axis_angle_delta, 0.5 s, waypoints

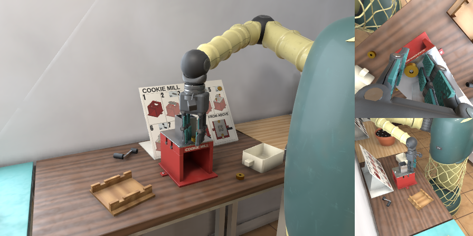R 495 -86 158, 1 0 -100, 99 13 1, 32. Base. Camera 116 598 469, 52 -80 -30, -84 -54 -1

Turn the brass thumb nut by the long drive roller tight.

position: -1.1 -0.8 0.0; rotation: -0.01 0.00 1.00 58.9
base: 0.0 0.0 0.0
